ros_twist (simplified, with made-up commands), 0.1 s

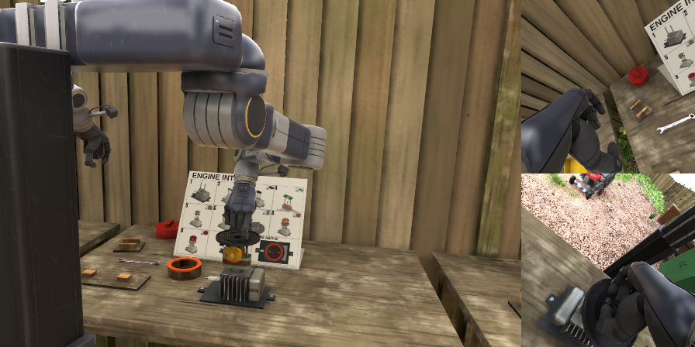R 460 -59 168, 0 0 -100, -94 -33 0, 10, tips 17 29 106, 17 65 108, 7 43 74, -10 40 66, -21 39 60. L 432 427 312, 0 0 -100, -94 -34 0, 33, tips 15 -14 109, 15 -80 110, 6 -43 74, -10 -41 66, -22 -40 59. Base. Camera -460 -522 533, 89 41 -18, 43 -90 3

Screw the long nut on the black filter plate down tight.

right_twist: {linear: {x: -0.002, y: -0.010, z: -0.021}, angular: {x: -0.01, y: 0.01, z: 0.73}}
right_gripper: {position: 0.010}
right_thumb: {thumb_x: 0.000, thumb_y: 0.000, thumb_z: 0.000}
right_index: {index_x: 0.000, index_y: 0.000, index_z: 0.000}
right_middle: {middle_x: 0.000, middle_y: 0.000, middle_z: 0.000}
right_ring: {ring_x: 0.000, ring_y: 0.000, ring_z: 0.000}
right_little: {little_x: 0.000, little_y: 0.000, little_z: 0.000}
left_twist: {linear: {x: 0.000, y: 0.000, z: 0.000}, angular: {x: 0.00, y: 0.00, z: 0.00}}
left_gripper: {position: 0.033}
left_thumb: {thumb_x: 0.000, thumb_y: 0.000, thumb_z: 0.000}
left_index: {index_x: 0.000, index_y: 0.000, index_z: 0.000}
left_middle: {middle_x: 0.000, middle_y: 0.000, middle_z: 0.000}
left_ring: {ring_x: 0.000, ring_y: 0.000, ring_z: 0.000}
left_little: {little_x: 0.000, little_y: 0.000, little_z: 0.000}
cmd_vel: {linear: {x: 0.000, y: 0.000}, angular: {z: 0.00}}
